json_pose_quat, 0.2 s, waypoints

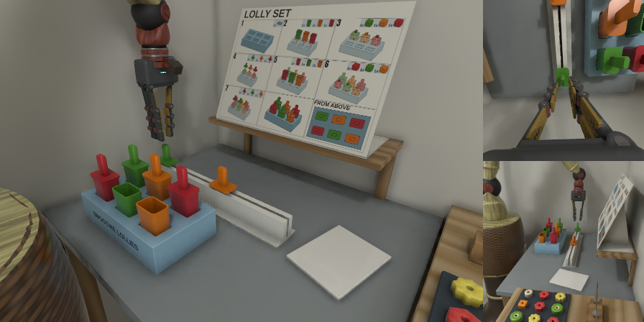R 551 145 148, -1 -1 -100, -99 11 1, 24. Camera 74 -431 394, 75 51 -42, 57 -82 1
{"arm": {"position": [0.551, 0.145, 0.148], "rotation": [0.007, 0.668, -0.744, -0.001], "gripper": 0.024}}

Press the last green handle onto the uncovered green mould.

{"arm": {"position": [0.553, 0.145, 0.141], "rotation": [0.002, 0.668, -0.744, 0.002]}}
